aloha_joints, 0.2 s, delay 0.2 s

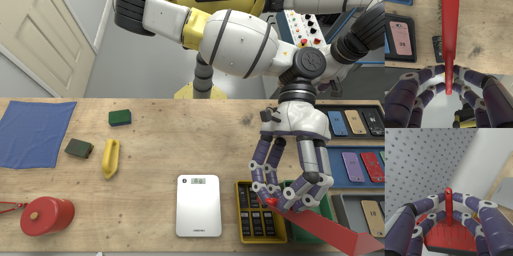R joints 124 0 -112 72 53 -82 -118, 995 -18 315, 90 -33 -27, -40 -44 -80, 15, tips 29 -20 234, 29 21 234, -29 21 234, -29 -20 233. L joints 122 38 -97 97 -54 99 -30, 598 230 157, -15 -9 -98, -2 -100 10, 16, tips 29 20 233, 29 -21 234, -29 -20 234, -29 21 233. Torso joints 463. Camera 989 -240 784, -41 6 -91, 14 99 1
[2.129, 0.667, -1.695, 1.696, -0.935, 1.729, -0.529, 0.08, 0.029, 0.020, 0.233, 0.029, -0.021, 0.234, -0.029, -0.020, 0.234, -0.029, 0.021, 0.233, 2.161, -0.008, -1.948, 1.265, 0.933, -1.430, -2.059, 0.08, 0.029, -0.020, 0.234, 0.029, 0.021, 0.234, -0.029, 0.021, 0.234, -0.029, -0.020, 0.233, 0.463]

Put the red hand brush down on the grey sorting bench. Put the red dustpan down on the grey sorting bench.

[2.132, 0.667, -1.694, 1.699, -0.939, 1.727, -0.527, 0.01, 0.029, -0.002, 0.224, 0.029, 0.017, 0.215, -0.029, 0.018, 0.214, -0.029, -0.013, 0.218, 2.187, 0.117, -1.882, 1.366, 1.024, -1.448, -1.976, 0.00, 0.029, 0.002, 0.224, 0.029, -0.017, 0.215, -0.029, -0.017, 0.215, -0.029, 0.013, 0.219, 0.462]
